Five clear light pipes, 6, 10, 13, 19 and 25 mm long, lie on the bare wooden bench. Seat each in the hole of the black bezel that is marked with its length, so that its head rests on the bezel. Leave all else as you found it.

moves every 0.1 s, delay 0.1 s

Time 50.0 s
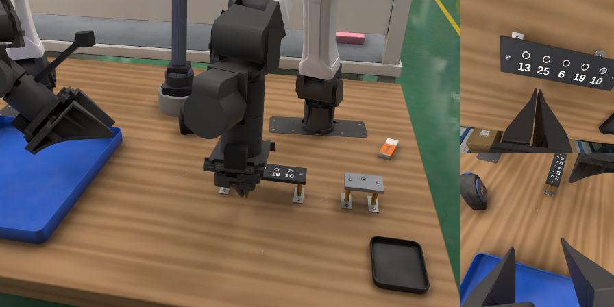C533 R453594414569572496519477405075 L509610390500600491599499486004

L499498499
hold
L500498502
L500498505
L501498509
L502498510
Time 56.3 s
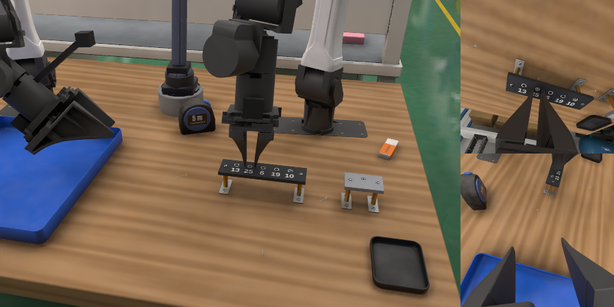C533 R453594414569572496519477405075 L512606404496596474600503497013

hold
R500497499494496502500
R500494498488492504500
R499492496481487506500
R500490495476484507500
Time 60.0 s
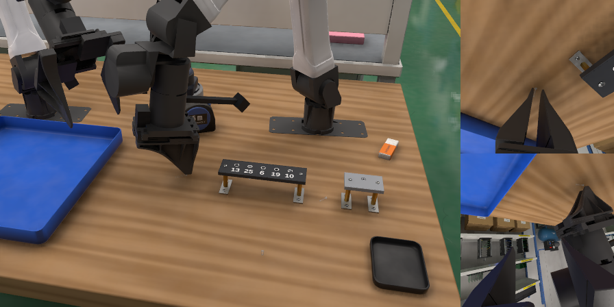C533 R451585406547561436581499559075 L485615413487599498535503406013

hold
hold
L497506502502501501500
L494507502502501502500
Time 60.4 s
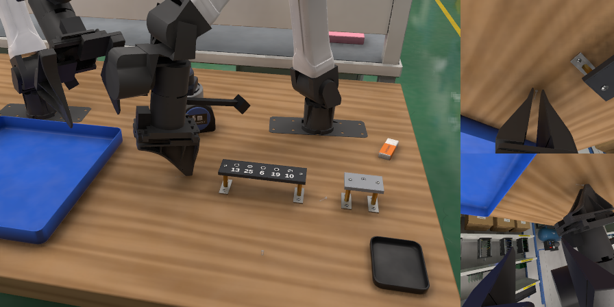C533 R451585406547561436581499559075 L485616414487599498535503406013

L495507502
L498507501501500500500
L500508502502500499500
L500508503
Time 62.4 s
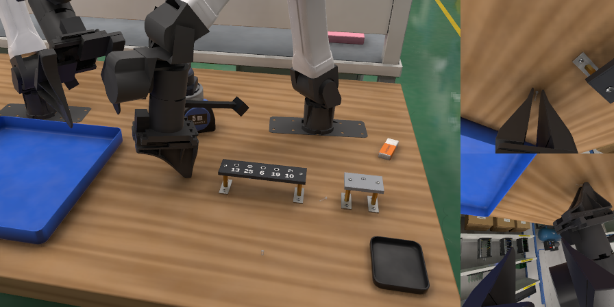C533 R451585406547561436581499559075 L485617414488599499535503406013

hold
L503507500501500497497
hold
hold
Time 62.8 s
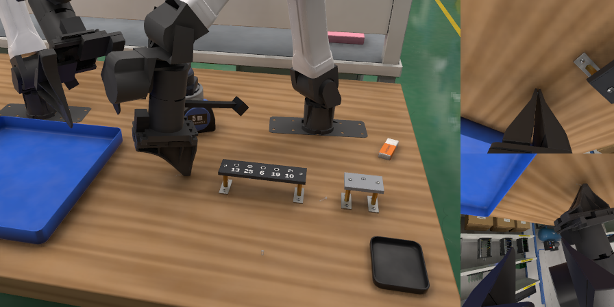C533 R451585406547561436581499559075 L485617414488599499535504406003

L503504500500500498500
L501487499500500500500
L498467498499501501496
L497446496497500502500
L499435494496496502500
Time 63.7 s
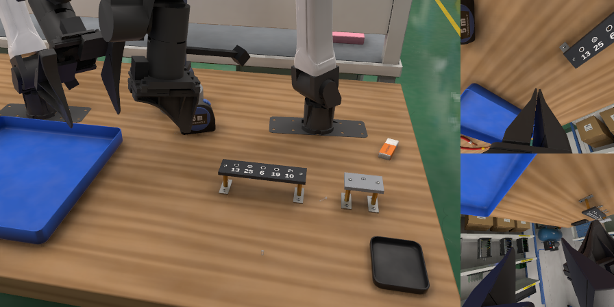C533 R451585406547561436581499559075 L488592413488599494547501412003

L541497503495466501500
L540501502494465502500
L538503501493464503500
L536506500493465504500
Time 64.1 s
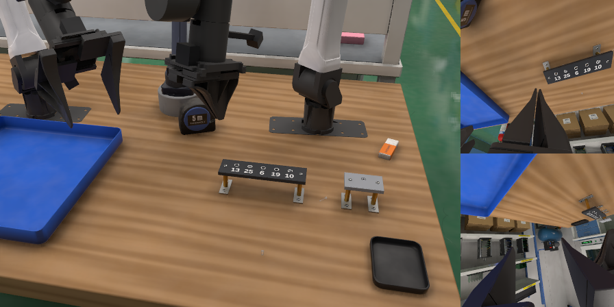C533 R451585406547561436581499559075 L502589414490598482581497441004

L532516499494469504500
L527526497494473504500
L518537499497482502500
L510541500499491500500
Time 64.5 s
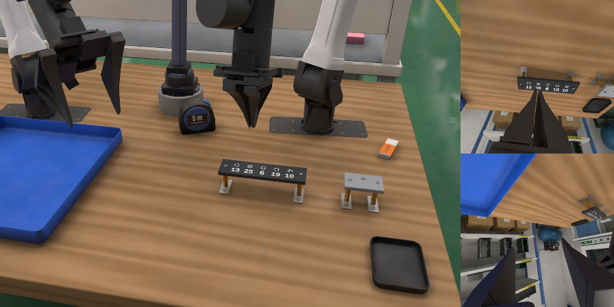C533 R451585406547561436581499559075 L514595414495596472598499480004

L504536501500498499500
L501527501
L501519501500500499500
L502515501
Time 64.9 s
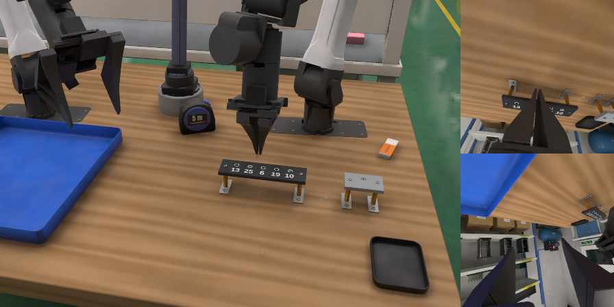C533 R451585406547561436581499559075 L516608414497596471599499486004

L502511501
hold
hold
hold
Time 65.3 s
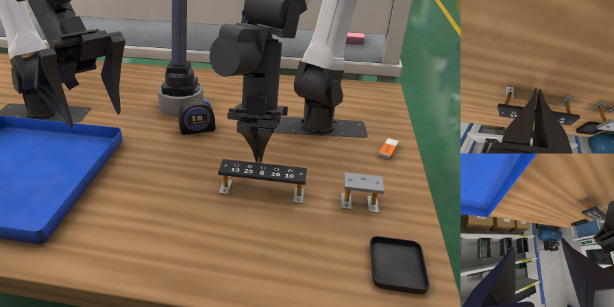C533 R451585406547561436581499559075 L516611415497596471599499486004

L499501491499500501500
L496499483
L497495485499500501500
L497490491
L498487495498500502500
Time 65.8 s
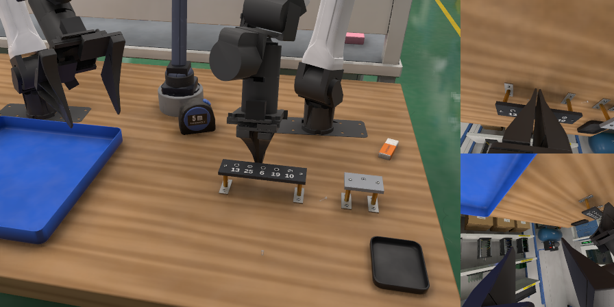C533 R451585406547561436581499559075 L516611412497596471599499486004

L498485496
L498484496
L497485496500500501509
L497487494
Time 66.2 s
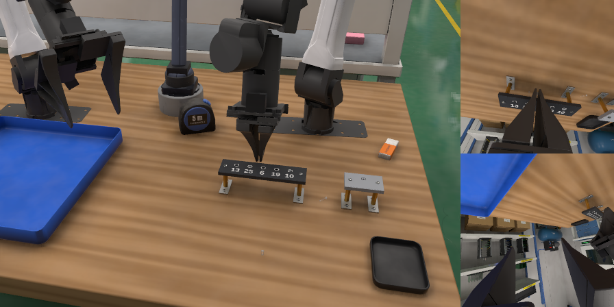C533 R451585406547561436581499559075 L516608411497596471599499486004

L497490492500500501500
L498494492501501500500
L498495492501501500500
L499491494499500501500
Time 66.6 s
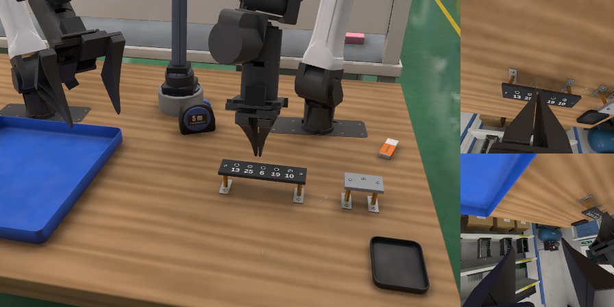C533 R451585406547561436581499559075 L515605409497596471599499486004

L501486495
L508488492501500501500
L516491487504500501500
L517495486504500501500
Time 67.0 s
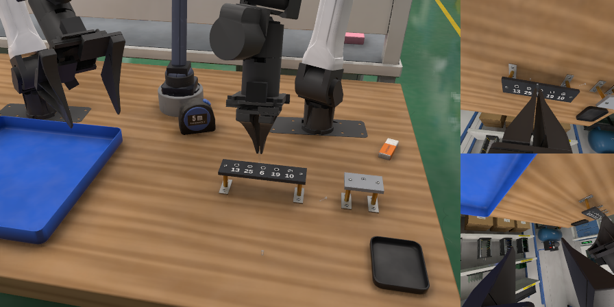C533 R451585406547561436581499559075 L516602407497596472599499486004

L513498489504501501500
L508500494
hold
hold
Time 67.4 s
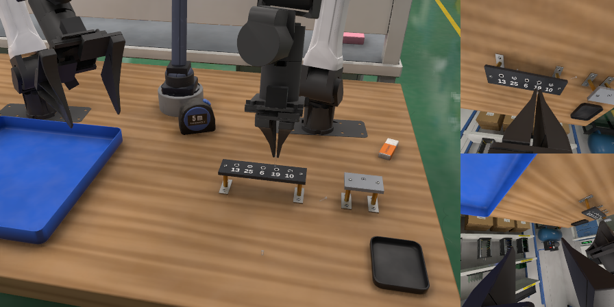C533 R451585406547561437581499559075 L522601403496597476599501486004

hold
L500499498500494500505
L501499497498489499500
L501499498498491499500
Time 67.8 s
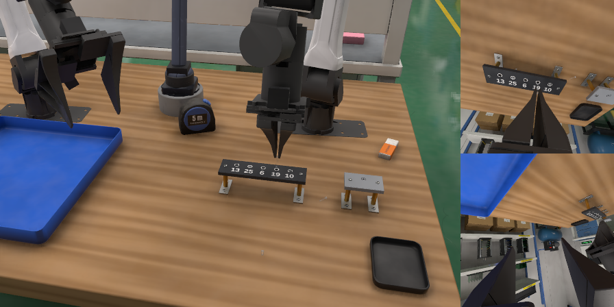C533 R451585406547561437581499559075 L522601403496597475599501489004

L501499498499496500505
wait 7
L499499500500500501500
L497499500
L497499500500501502500
hold
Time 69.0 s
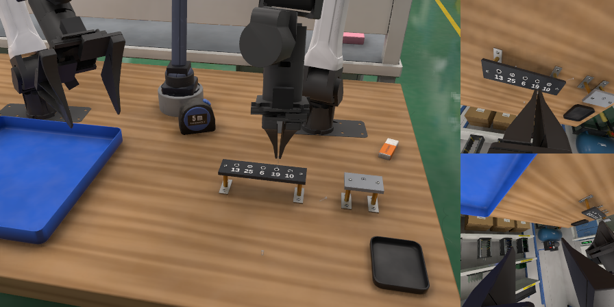C533 R451585406547561437581499559075 L522601402499597474600501496003

L498499500
hold
hold
L499499499500500501500
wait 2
L500502500501501500500
L501504500502502499500
L500505500
L500505501502501499500
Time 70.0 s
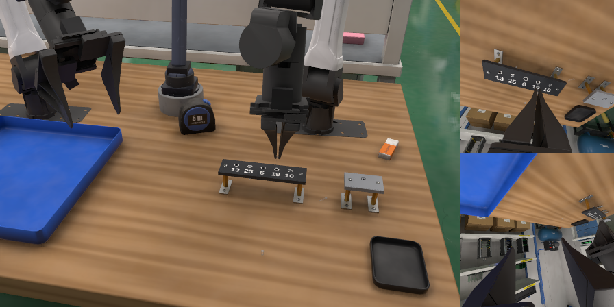C533 R451585406547561437581499559075 L522601402498597475600500495003

L500505501502500499500
L501505501503500499500
L503508504504500499500
L503511508505500498500
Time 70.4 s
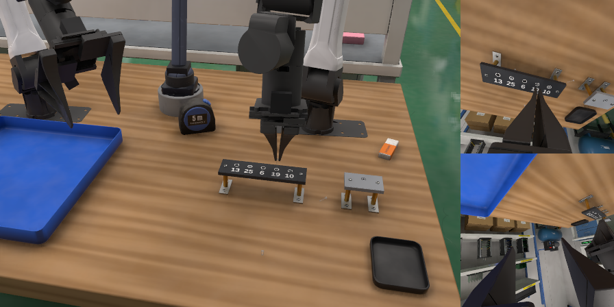C533 R451585406547561437581499559075 L523602403499597477600500494003

L504512509506499497500
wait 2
L502503503502500499500
L500496499499500501500
L499494498498500501500
hold
L499494498498500501500
hold
L500494498
L500494498498500501500
hold
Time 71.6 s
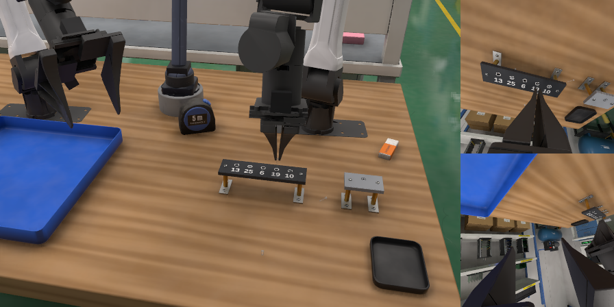C533 R451585406547561437581499559075 L522602403499597476600500495003

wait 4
L499499499500499500500
L499502500501499500500
L500503500502499500500
L500503500502499499500
L500504500
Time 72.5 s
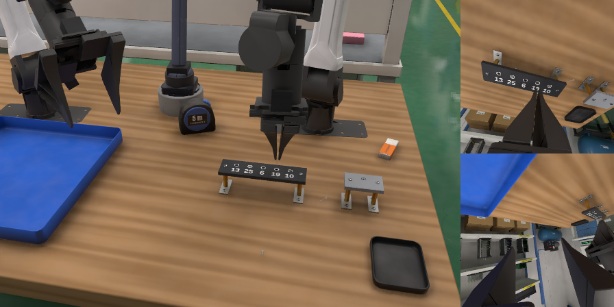C533 R451585406547561437581499559075 L522602403499597476600500495003

L500504501502499499500
L502507505504500498500
L504510508505500498500
L504509509505500498500
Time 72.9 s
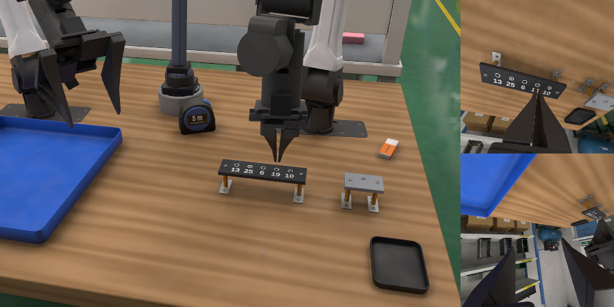C533 R451585406547561437581499559075 L522603403500598478600499495003

hold
hold
hold
L502510506503500499500
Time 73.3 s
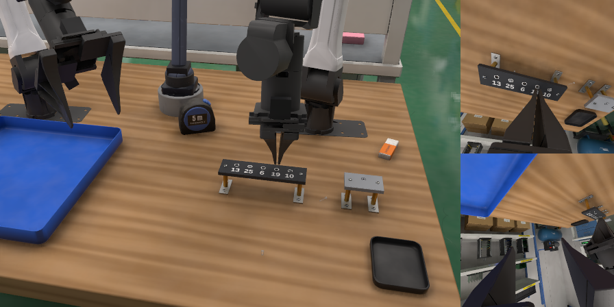C533 R451585406547561437581499559075 L522604403500598478600499495003

L500513503501500499510
L500511502
hold
hold
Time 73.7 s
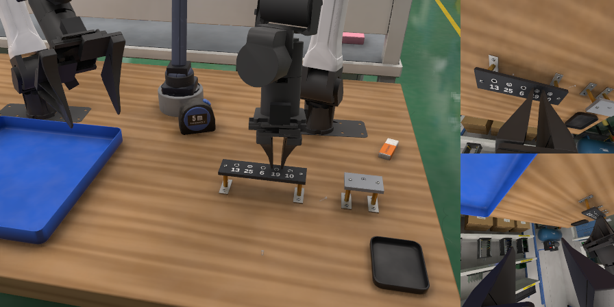C533 R451585406547561437581499559075 L522606403500598478600499495013

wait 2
L502500501502501499500
L506494499503504499500
L517491496507511497500
L529491490510518496500
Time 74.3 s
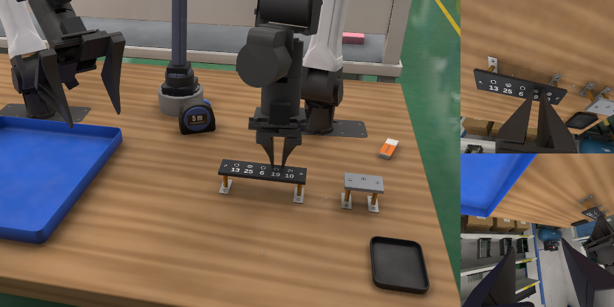C533 R451585406547561437581499559075 L523605403500598480600498493013

L537499488512523497500
L539508489513525499500
L531521494511520500500
L520529497508513501500
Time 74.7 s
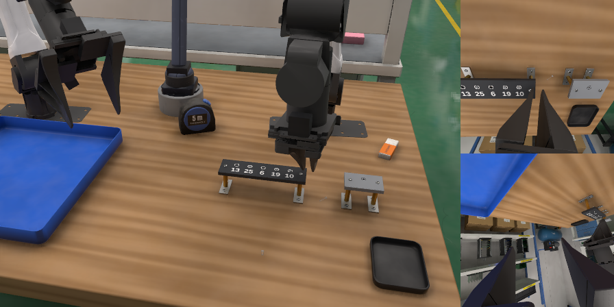C533 R451585406547561437581499559075 L536605399502600494594496465013

L509528500504506501500
L504520502
L501513503
hold
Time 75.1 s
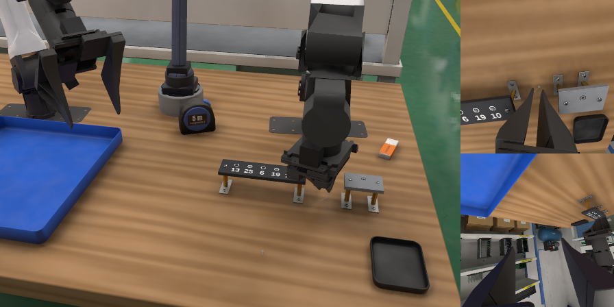C533 R451585406547561437581499559075 L542614398501600500589499454013

hold
hold
L501506498500500500500
L501508495500500498500
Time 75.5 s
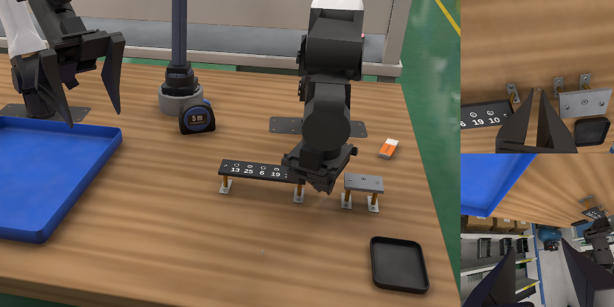C533 R451585406547561437581499559075 L542615399501600500589499454013

L501509497501500498500
L502508500503500499500
L501506500
L500505500502500499500
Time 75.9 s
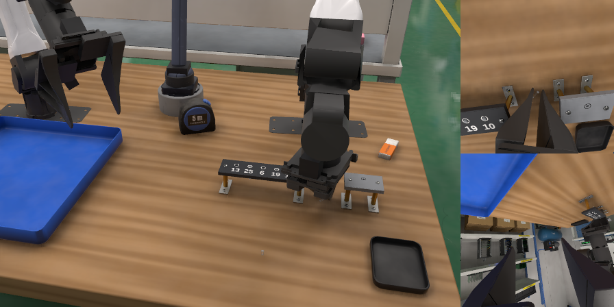C533 R451585406547561437581499559075 L542617398503600502589498454013

L501504499
hold
hold
L500504499501500500497
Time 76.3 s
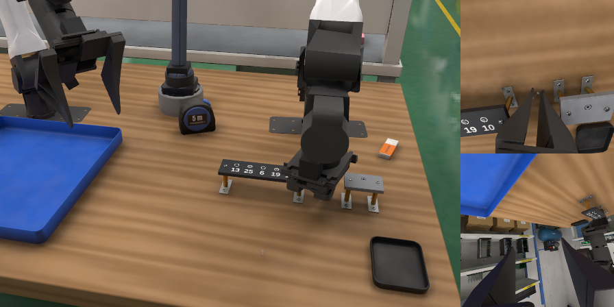C533 R451585406547561437581499559075 L542617398503600503589498454013

L500504499501500500496
L501504499500500499500
L502504498500500499497
hold
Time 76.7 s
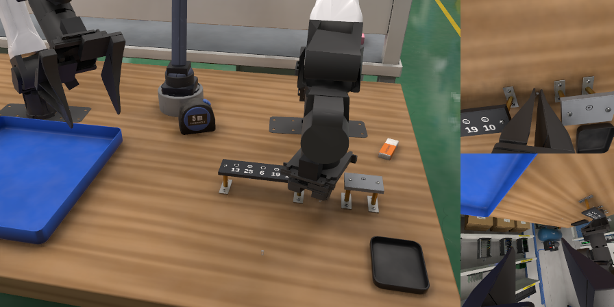C533 R451585406547561437581499559075 L542617399502600503589499454003

hold
L501495498
L500479496498500499500
L494463498494498499496
L482452505488495497500
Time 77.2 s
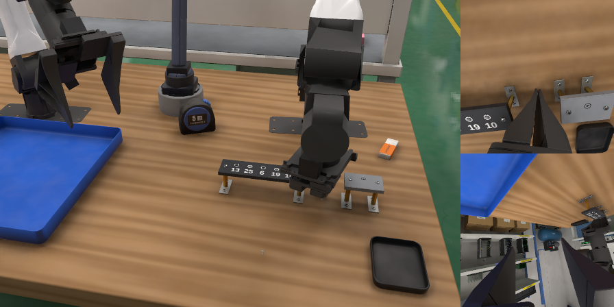C533 R451585406547561437581499559075 L542615399503600504589499454003

L467458515482491498500
L454476524476486501509
L448496530475484506500
L448510531477484511500
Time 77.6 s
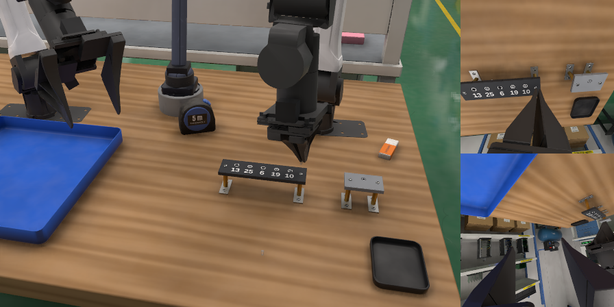C533 R451585406547561437581499559075 L529601403504598482593490466003

L457518524482486513509
L472524515488491510500
L487525508494495505500
L496522505498498501500
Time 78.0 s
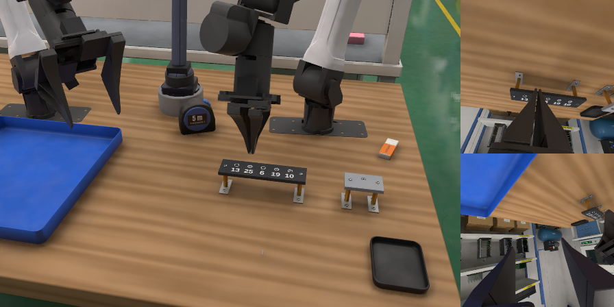C533 R451585406547561437581499559075 L512607412494591459599499484003

L500515502500499499500
L501509501
hold
L502504501
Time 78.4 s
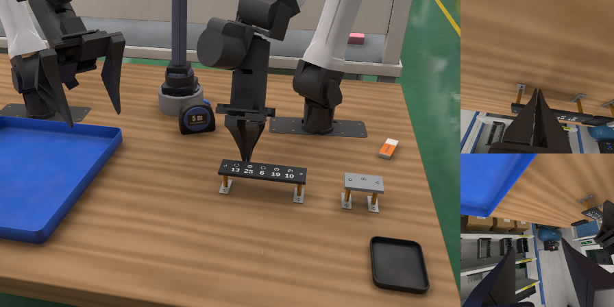C533 R451585406547561437581499559075 L511612413494590458599500486003

hold
L499502496
L495499489499500501500
L494495487
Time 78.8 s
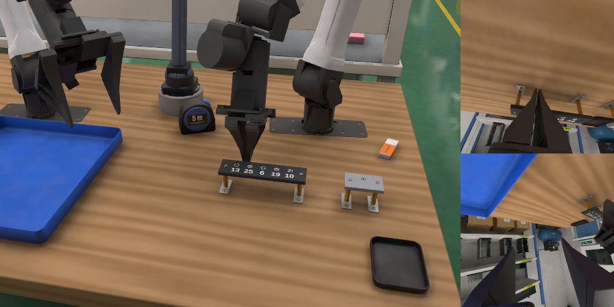C533 R451585406547561437581499559075 L511613413494591458599500486003

L495489489
L496486493
L498486496499500501500
L499486497
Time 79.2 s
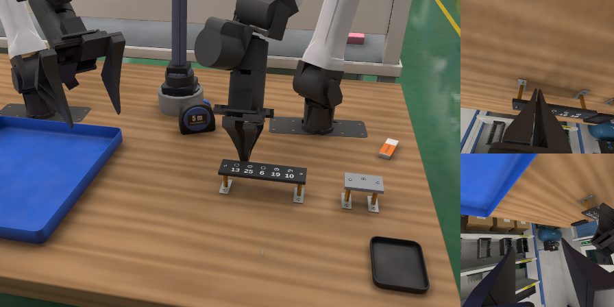C533 R451585406547561437581499559075 L510611410494590457599500486003

L498484497
L497485495499500501509
L497489493500500501500
L496490493
